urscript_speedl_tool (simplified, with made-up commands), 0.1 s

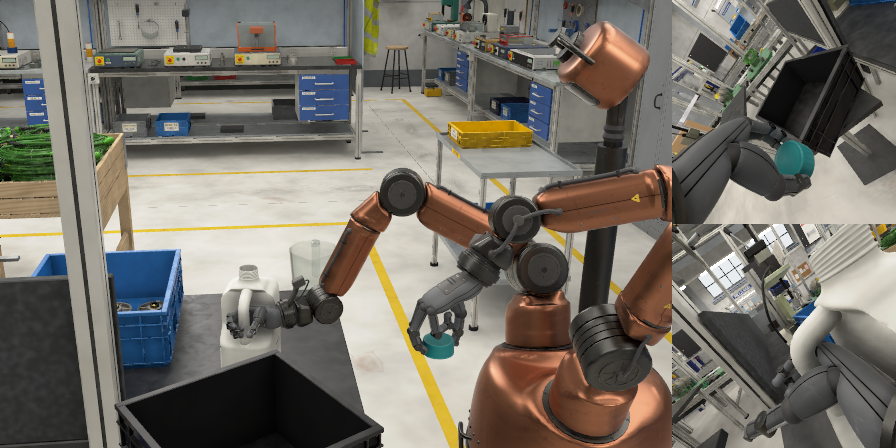R -216 719 1404, -53 9 -84, -84 4 54, 31, tips 13 -11 103, 18 37 94, 5 29 80, -8 29 85. L 153 540 1013, 1 100 0, 96 -1 29, 40, tips 14 -12 104, 20 -65 105, 5 -65 105, -8 -36 47. Camera 897, 0 33 94, 100 0 0

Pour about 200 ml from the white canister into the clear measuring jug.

right: speedl(in_tool([0.000, 0.000, 0.001, 0.00, 0.00, 0.00]), a=5)
right: rq_move(159)
right: set_thumb([0.000, 0.000, 0.000])
right: set_index([0.000, 0.000, 0.000])
right: set_middle([0.000, 0.000, 0.000])
right: set_ring([0.000, 0.000, 0.000])
left: speedl(in_tool([0.000, 0.000, 0.000, 0.00, 0.00, 0.00]), a=5)
left: rq_move(177)
left: set_thumb([0.000, 0.000, 0.000])
left: set_index([0.000, 0.000, 0.000])
left: set_middle([0.000, 0.000, 0.000])
left: set_ring([0.000, 0.000, 0.000])
